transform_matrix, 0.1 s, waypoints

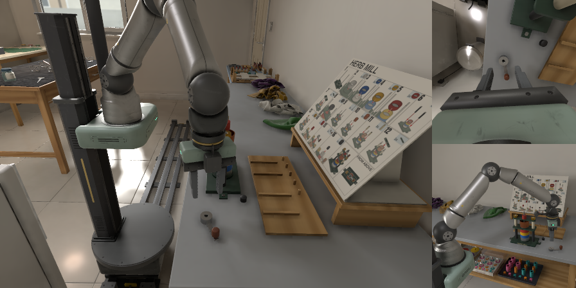R 391 -464 893, 0 0 -100, 96 30 0, 48. Base. Camera 398 -891 1240, 2 88 -47, 100 -1 3
matrix: -0.296 0.955 -0.001 0.391 0.955 0.296 -0.001 -0.464 0.000 -0.002 -1.000 0.893; gripper: 0.048
base: 0.000 0.000 0.000

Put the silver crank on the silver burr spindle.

matrix: -0.392 0.920 -0.001 0.390 0.920 0.392 -0.002 -0.466 -0.001 -0.002 -1.000 0.859
